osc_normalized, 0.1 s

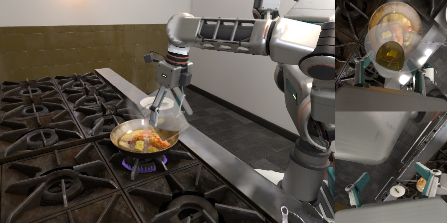R 339 54 327, 0 0 -100, 0 100 0, 144. L 625 397 134, 16 -6 -98, -38 -93 0, 110. Camera 459 1070 465, 21 -89 -41, -97 -24 3

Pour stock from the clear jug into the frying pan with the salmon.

[0.000, 0.000, 0.000, 0.000, 0.000, 0.000, -1.00, 0.014, -0.009, -0.007, 0.014, 0.038, 0.001, -0.39]
